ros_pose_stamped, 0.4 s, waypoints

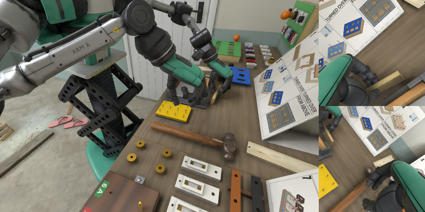R 466 -192 942, 0 0 -100, 92 39 0, 24, tips 15 27 125, 24 67 126, 6 66 125, -10 40 66, -21 39 60. L 546 72 831, 1 1 -100, -100 7 0, 5, tips 15 -35 124, 24 -54 126, 6 -55 125, -10 -40 59, -21 -40 53. Base. Camera 536 -516 1185, -32 72 -62, 92 39 -2
right_pose: {position: {x: 0.4664, y: -0.1921, z: 0.9424}, orientation: {x: -0.551, y: -0.834, z: -0.001, w: 0.001}}
right_gripper: {position: 0.0238}
right_thumb: {thumb_x: 0.0146, thumb_y: 0.0275, thumb_z: 0.1246}
right_index: {index_x: 0.0238, index_y: 0.0665, index_z: 0.1256}
right_middle: {middle_x: 0.0061, middle_y: 0.0661, middle_z: 0.1249}
right_ring: {ring_x: -0.0100, ring_y: 0.0400, ring_z: 0.0660}
right_little: {little_x: -0.0215, little_y: 0.0390, little_z: 0.0596}
left_pose: {position: {x: 0.5459, y: 0.0718, z: 0.8314}, orientation: {x: -0.680, y: 0.733, z: 0.001, w: 0.005}}
left_gripper: {position: 0.0046}
left_thumb: {thumb_x: 0.0149, thumb_y: -0.0352, thumb_z: 0.1241}
left_index: {index_x: 0.0238, index_y: -0.0542, index_z: 0.1260}
left_middle: {middle_x: 0.0064, middle_y: -0.0554, middle_z: 0.1250}
left_ring: {ring_x: -0.0097, ring_y: -0.0404, ring_z: 0.0586}
left_little: {little_x: -0.0214, little_y: -0.0403, little_z: 0.0529}
base: {forward: 0.0000, left: 0.0000, turn_left: 0.000}

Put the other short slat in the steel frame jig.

right_pose: {position: {x: 0.4663, y: -0.1922, z: 0.9425}, orientation: {x: -0.551, y: -0.834, z: -0.001, w: 0.001}}
right_gripper: {position: 0.0239}
right_thumb: {thumb_x: 0.0147, thumb_y: 0.0276, thumb_z: 0.1247}
right_index: {index_x: 0.0236, index_y: 0.0663, index_z: 0.1258}
right_ring: {ring_x: -0.0100, ring_y: 0.0400, ring_z: 0.0661}
right_little: {little_x: -0.0209, little_y: 0.0391, little_z: 0.0591}
left_pose: {position: {x: 0.5373, y: 0.0670, z: 0.8967}, orientation: {x: -0.642, y: 0.766, z: 0.000, w: 0.005}}
left_gripper: {position: 0.0000}
left_thumb: {thumb_x: 0.0171, thumb_y: -0.0557, thumb_z: 0.1160}
left_index: {index_x: 0.0211, index_y: -0.0426, index_z: 0.1214}
left_middle: {middle_x: 0.0056, middle_y: -0.0458, middle_z: 0.1205}
left_ring: {ring_x: -0.0097, ring_y: -0.0416, ring_z: 0.0562}
left_little: {little_x: -0.0213, little_y: -0.0410, little_z: 0.0515}
base: {forward: -0.0001, left: 0.0001, turn_left: 0.000}
